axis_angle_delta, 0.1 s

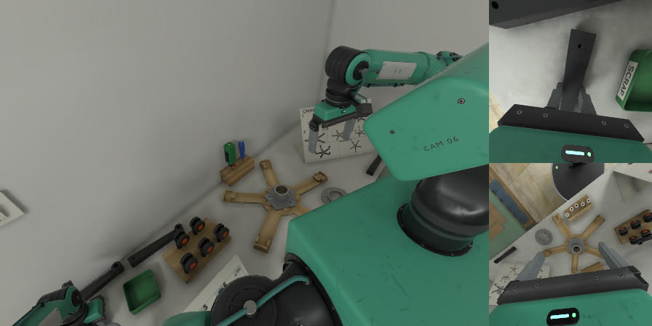R 381 -141 468, 0 -1 -100, 0 100 -1, 110. L 398 656 18, 1 0 -100, 6 -100 0, 31. Base. Camera -2 282 852, 70 -29 -65, -42 -90 -5

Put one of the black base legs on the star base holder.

right position: 0.0 0.0 0.0; rotation: 0.83 -0.56 -0.08 0.1
left position: 0.1 -0.1 1.1; rotation: -0.17 0.97 -0.15 0.1; gripper: 2.1
base: 0.0 0.0 0.0
